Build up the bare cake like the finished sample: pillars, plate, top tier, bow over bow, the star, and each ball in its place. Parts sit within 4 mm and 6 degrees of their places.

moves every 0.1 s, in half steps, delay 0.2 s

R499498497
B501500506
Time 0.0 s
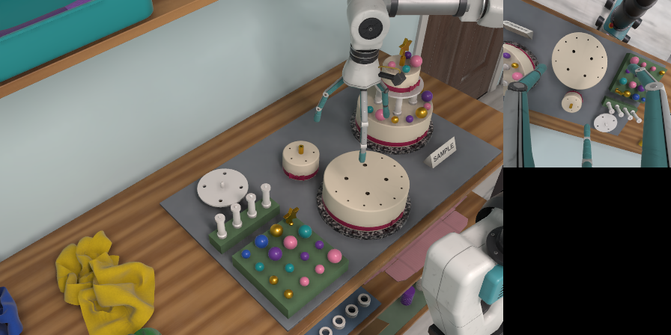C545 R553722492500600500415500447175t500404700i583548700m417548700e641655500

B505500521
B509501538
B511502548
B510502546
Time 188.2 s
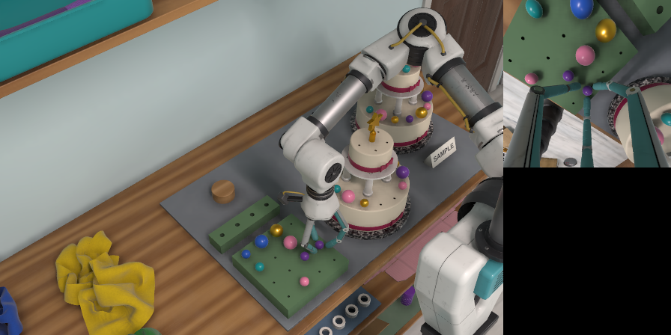C545 R530776451504600506562493578026t500480699i517510699m483510700e585669505

Rt500504500i496497500m504497500
Rt500504500i496497500m505498500
Rt500501500i498499499m503499499
Rt500503498i494497497m506497497
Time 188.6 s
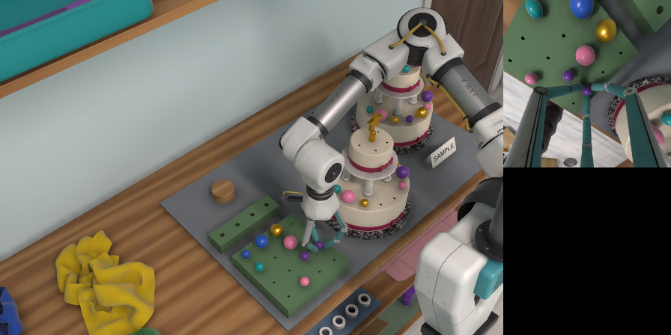C545 R530776450504600506562493578017t500485700i513508700m487507700e585669505

hold
Rt500504499
Ri495497499
hold
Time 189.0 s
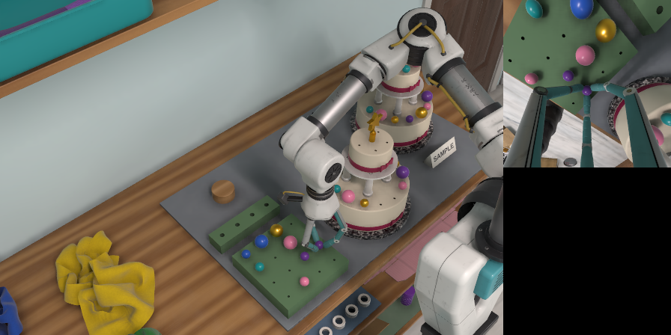C545 R530776451504600506562493578016t500485699i513507699m488507699e585669505

hold
hold
R501486498e507492500
R501472498e513482498
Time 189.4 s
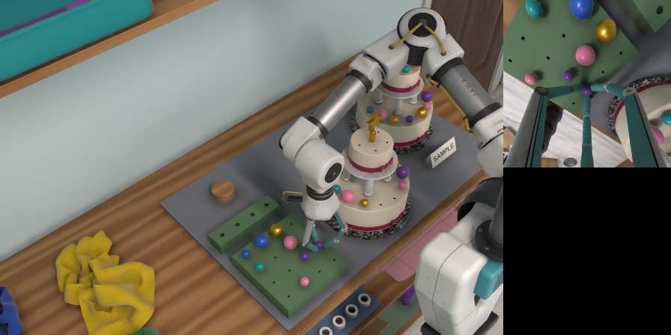C545 R530776450504600506562493578016t500485699i513507700m488507699e585669505

R499452497
R502440497
R509436501500496500500
R522442506500488500500
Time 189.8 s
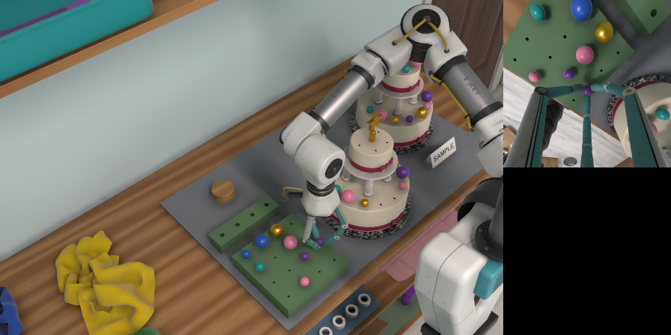C545 R530770451503600506562493578016t500485699i513507700m488507699e587665504

R540450515500476500500
R556458520500462500500
R565464524499454497500
R570466527501450498500e592498530
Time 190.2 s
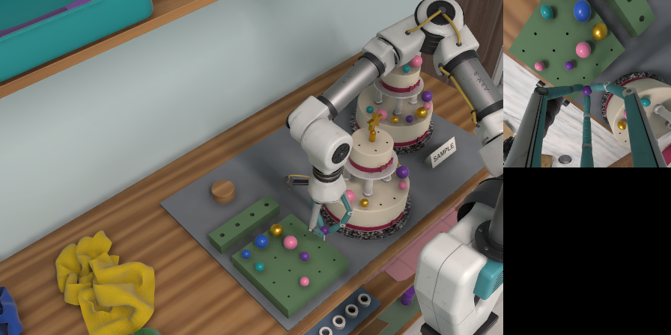C545 R536762453503600506553494585016t500485699i513507700m488507699e595662506

R572468528501448498500e595502528
R574468529500448500500e603502523
R575470527498448499500
R577470528498448499500i494498498m504497499
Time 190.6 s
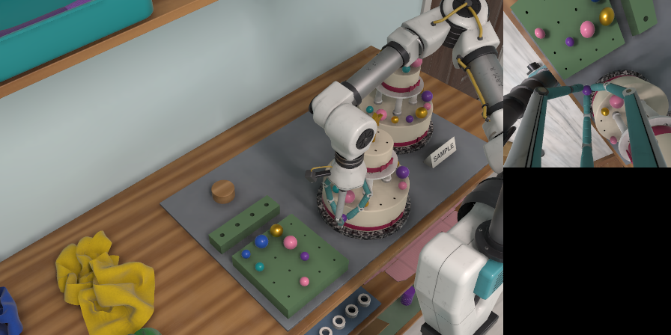C545 R547757457501600506527494596016t500485699i513507700m488507699e610662510

R576472530501446498500
R575474534501448498500
R573478542501452498500
R568484549501460498500
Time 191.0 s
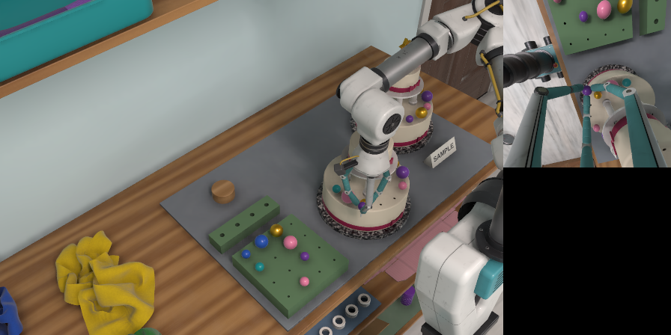C545 R559752463499600506498494600016t500485699i512508699m487507700e627665513

R555492548500472500500e606538499
R538500537i496496498m506498498
R521502522
R509502508501498498500
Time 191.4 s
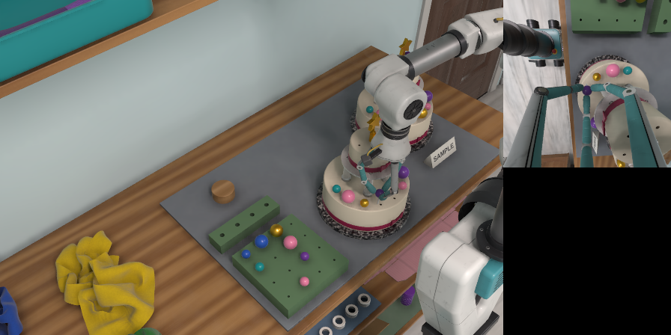C545 R569751471498600506480494598016t500485699i512508699m487507700e644670514

hold
hold
hold
R500508496i494498499
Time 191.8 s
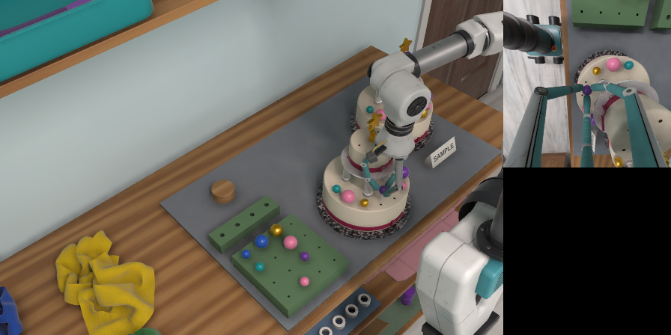C545 R570751472498600506479494598016t500485699i513507699m487507699e646671514

R500516496
R500520496
R500518496
R500516496
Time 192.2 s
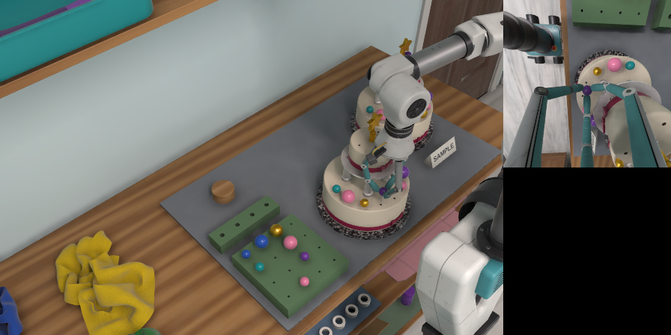C545 R570754472498600506479494598016t500486699i512508700m487507699e645672514

R500514496
hold
hold
hold
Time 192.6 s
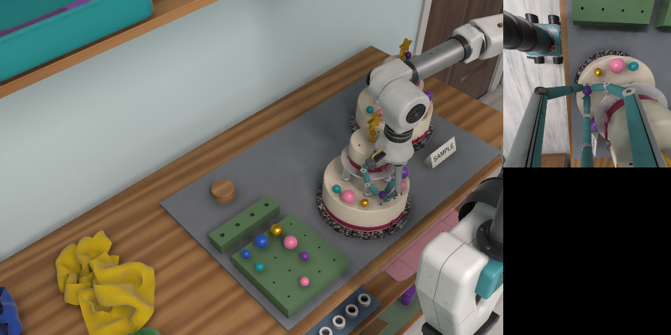C545 R570756472498600506479494598016t500486699i512508700m487507699e645673515

Ri495496498
hold
hold
R499512497
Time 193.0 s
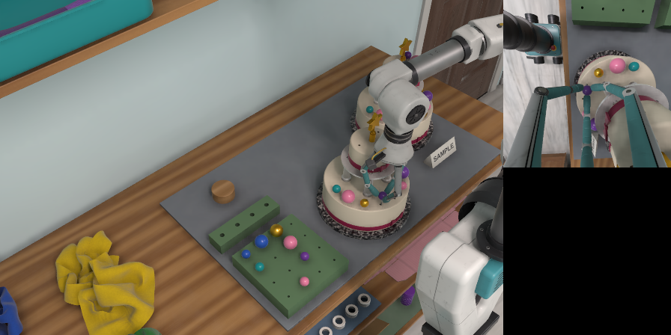C545 R570756472498600506479494598016t500486699i513507700m487507699e645673515

R499524497
R499532497
R499530497t500502499i495498498m503498499
R499520497t500501500i498499500m501499500
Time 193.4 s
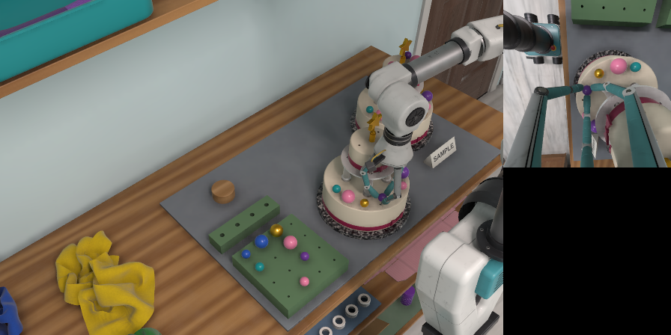C545 R570759472498600506479494598016t500485699i513507700m487507699e644675515

Rt500499500i501500500m499500500
Rt500499500i502501500m499501500
Rt500498500i502501500m499501500
Rt500497500i502501500m498502500
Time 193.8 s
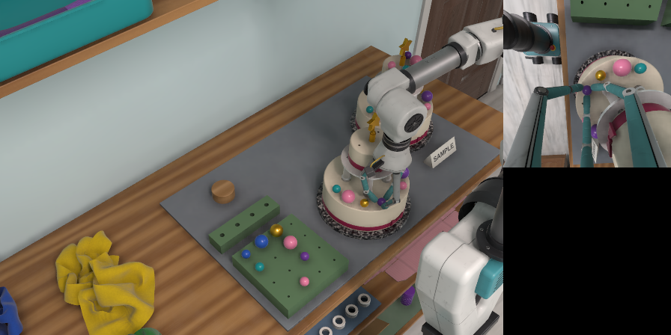C545 R570762472498600506479494598019t500484699i514508700m486507700e644676516

Ri503502500m498502500
Ri502501500
Rm499501500
hold
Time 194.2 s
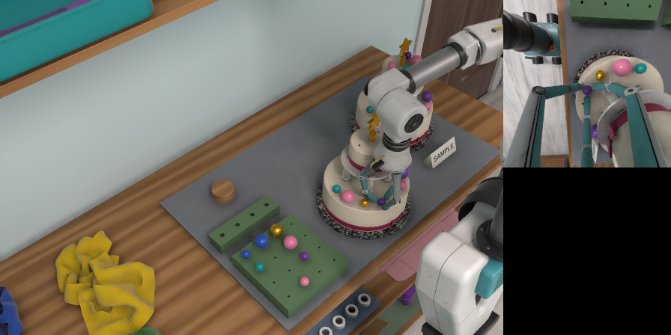C545 R570762472498600506479494598025t500481699i517510700m484510700e644676516

hold
R499486497e512494496
R499474494e515488495
R498466492e511484493
R492464486
R482470472
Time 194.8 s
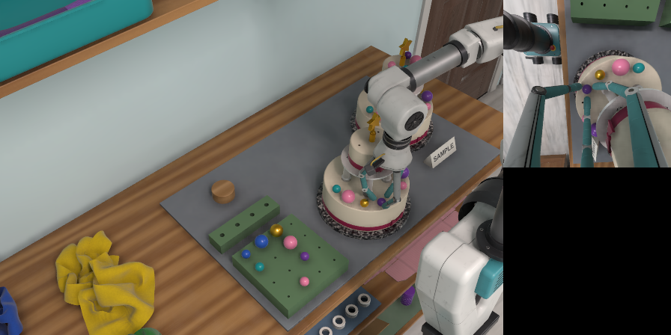C545 R570759471498600506479494598025t500481699i517510700m483510700e644674515

R467478459t500498500i501501500m498501500
R444488449
R422496447t500498500i502501500e392472497
R400506457t500498500i502501500m498501500e378478493
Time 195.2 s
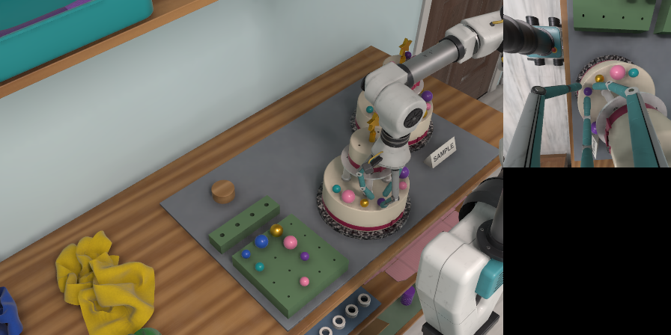C545 R566756467498600506479494598028t500480700i517510700m482511700e636670515

R381512472t500498500e375488489
R372518487t500497500i502501500m498501500e380498485
R364522496e386508484
R363524498t500497500i503501500m498501500
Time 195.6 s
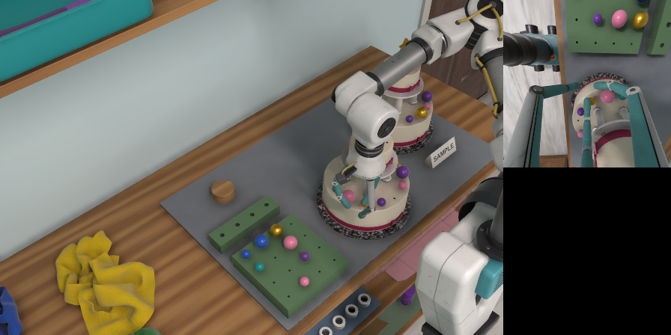C545 R548757462499600506479494598033t500477700i519511700m480512700e615667513

R361524497502500501500
R363524494t500498500i503501500m498501500
R369524492
R382522493
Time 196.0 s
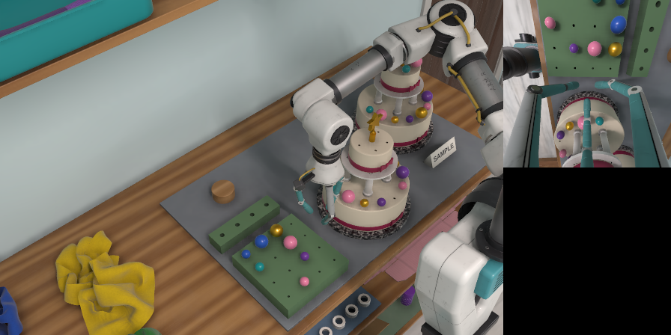C545 R526761462500600506479494598038t500474700i522513700m478513700e595669509

R398520494
R422518497
R445518497
R469512497
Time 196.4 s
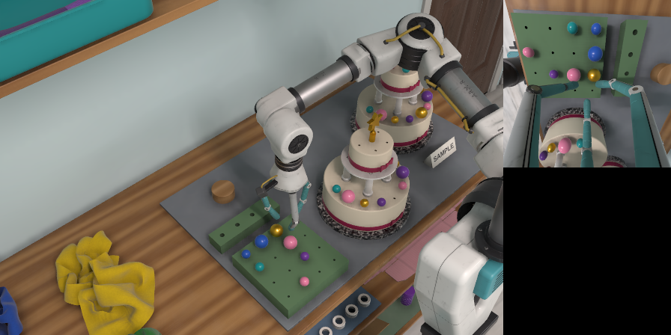C545 R509765462500600506479494598040t500473700i523513700m477513700e581673505

R485506498
hold
hold
hold
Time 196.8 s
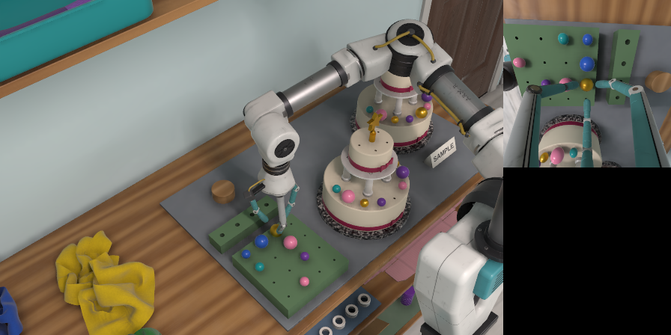C545 R505767462499600506479493598040t500473700i523513700m477513700e579675503

R499510497
R499522497
R499532497e494514501
R499536497e494514501
R501532498
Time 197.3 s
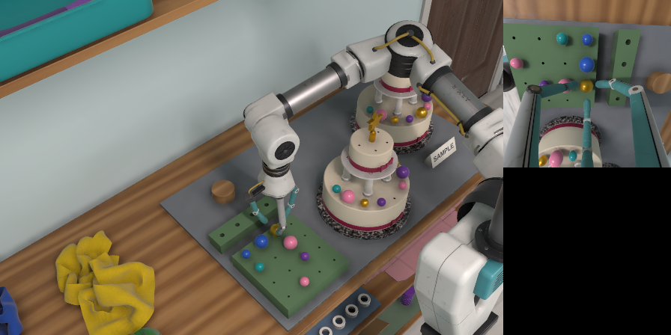C545 R505770462499600506479493598040t500473700i523513700m477513700e578676504

R501526498
R501516498
hold
hold
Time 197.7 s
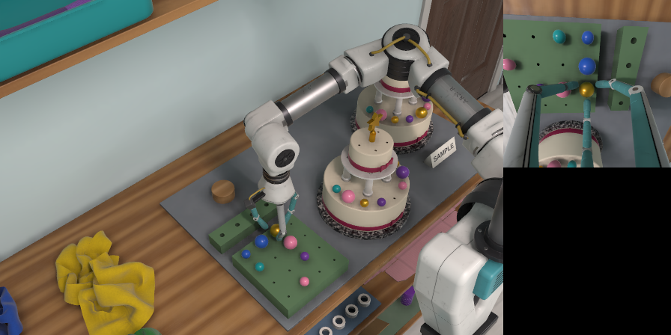C545 R505774462499600506479493598040t500473700i523513700m477513700e577678504

Rt500503500i496498500m503498500
Rt500505500i494497500m505497500
Rt500505500m505497500
Rt500505500i494497500m505497500
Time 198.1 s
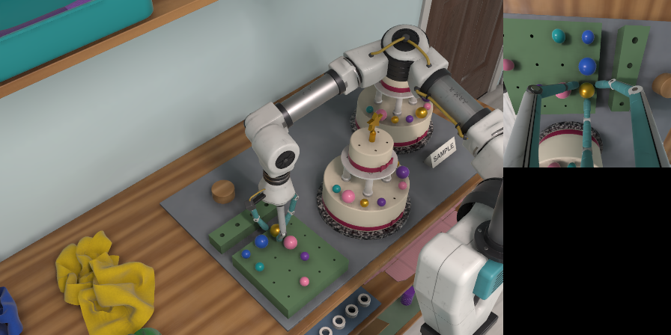C545 R505775462499600506479493598034t500476700i520511700m480512700e577678504

Rt500502500i496498499m503498499
Rt500504498i493496497m507496497
hold
hold
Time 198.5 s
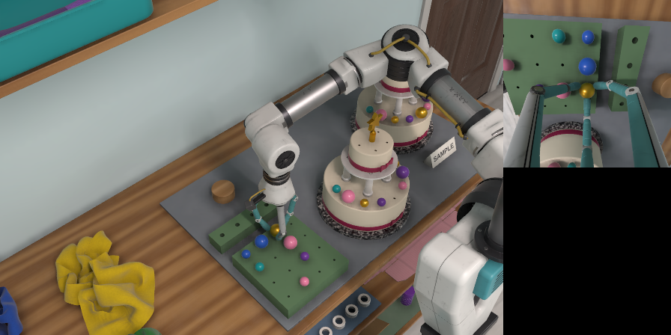C545 R505775462499600506479493598030t500478700i518510700m482510700e577678504

Ri495497498
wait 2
R499486497
R499474497
R499454497
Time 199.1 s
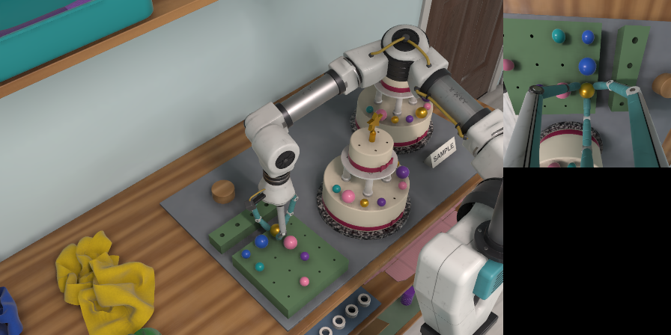C545 R505775462499600506479493598029t500478699i518510699m482510699e577678504

R502444497
R507442497
R518448497500498500500
R539454501500494500500
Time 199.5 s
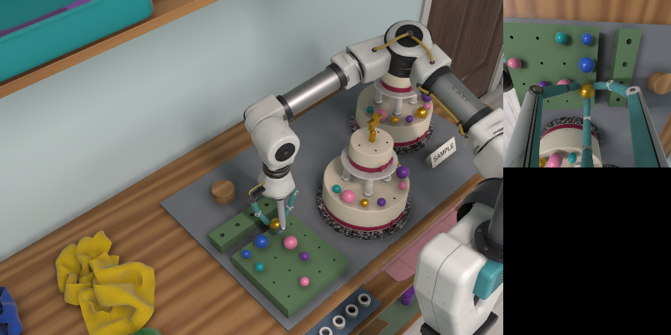C545 R505767462499600506480493598029t500478699i518510699m482510699e579674503

R563460501500490500500
R588460505500482500500
R610458509500476500500e602476537
R625454511500472500500e618478537
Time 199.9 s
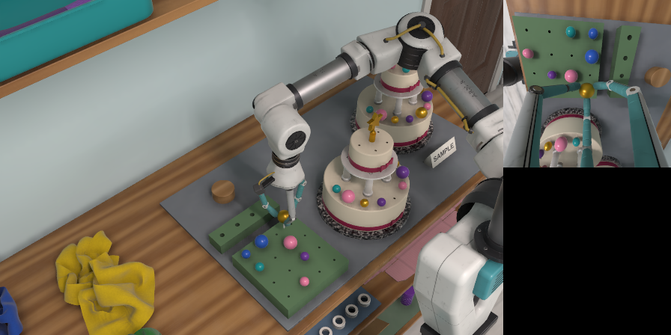C545 R513760462498600506475493597029t500478699i518510699m482510699e587671506

R634452512501470498500e629478534
R639452510499470497500e636490531
R640452506499472497500e640492525
R642452502499472497500
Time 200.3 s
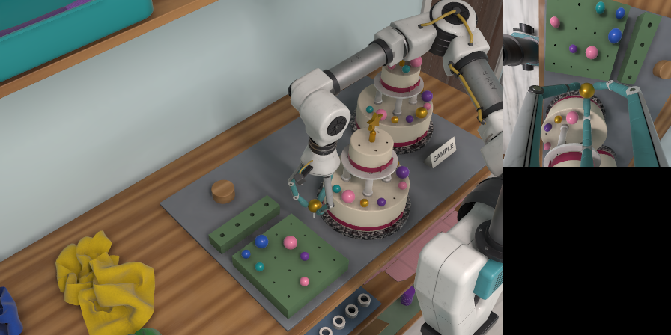C545 R534753465496600506460493591029t500478699i518510699m482510699e607667512

R641452500499474497500
R640458501499472497500
R634464507501472498500
R621476520501474498500e652538492
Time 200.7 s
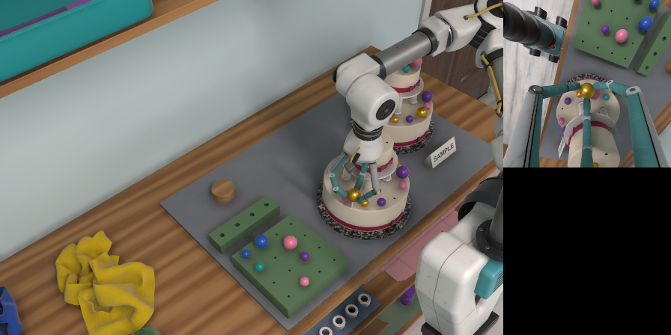C545 R556746465496600505446493584029t500478699i518510699m482510699e630667514

R605490536501478498500e647548487
R580510549499484497500e629556485
R558526554499488497500
R536536545i495496499m506498499
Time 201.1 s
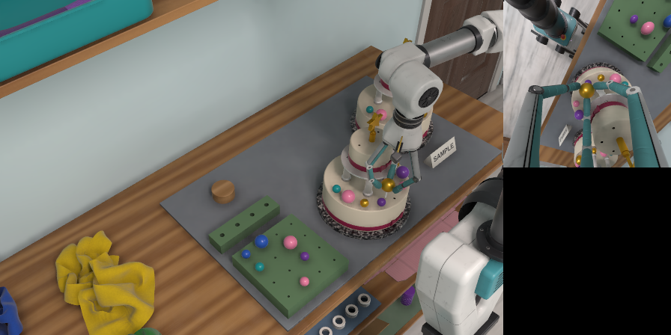C545 R574744470495600505436493576029t500478699i518510699m482510699e653674513

R520536529
R509526512
hold
hold
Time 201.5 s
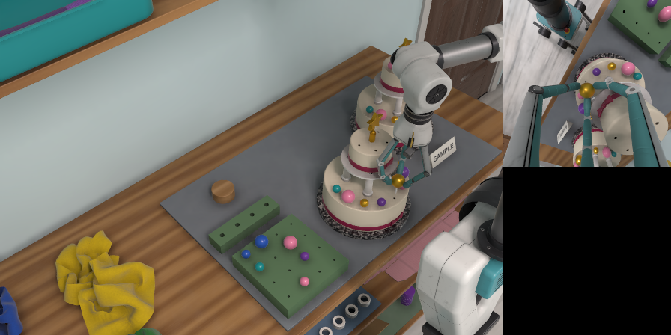C545 R579749477496600504433494574029t500478699i519510700m483511700e661680512

hold
hold
R497504498i494497498m505496498
R498512499
R498516499
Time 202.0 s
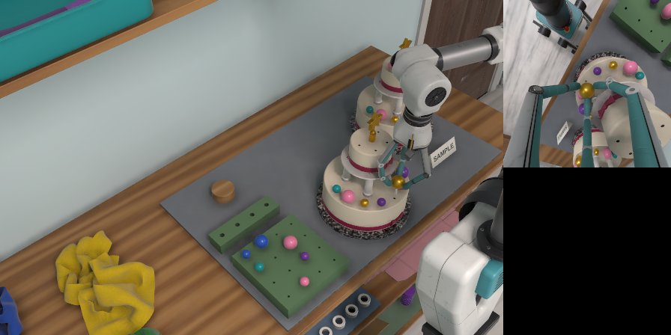C545 R579750477496600504433494574029t500478699i519510700m482511700e661681512

R498516499
R499514497
R499514497
R499514497
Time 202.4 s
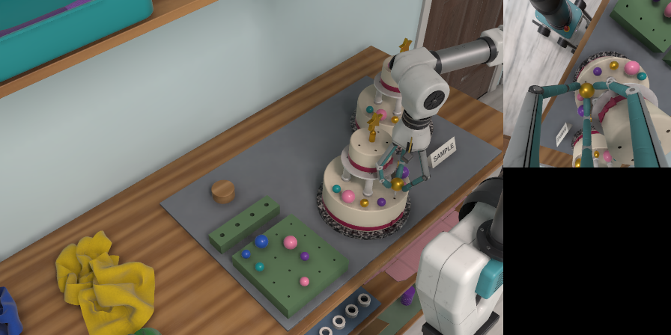C545 R579753477496600504433494574029t500478699i518510700m482510700e661682512

R499512497
hold
hold
R499500497
